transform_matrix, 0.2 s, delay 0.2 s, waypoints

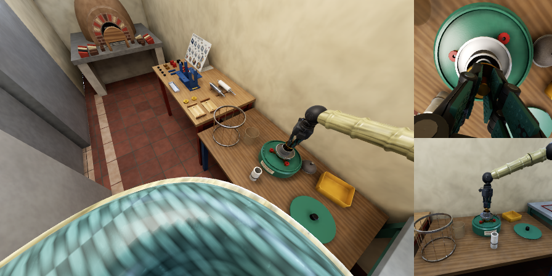R 810 -18 941, 0 0 -100, 16 -99 0, 14. Base. Camera 106 49 1623, 46 40 -79, 66 -75 0
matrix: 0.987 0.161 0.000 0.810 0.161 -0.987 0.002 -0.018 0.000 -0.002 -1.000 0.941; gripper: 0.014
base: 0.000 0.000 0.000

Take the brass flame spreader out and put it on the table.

matrix: 0.988 0.155 0.001 0.800 0.155 -0.988 0.001 -0.053 0.002 -0.001 -1.000 0.981; gripper: 0.007
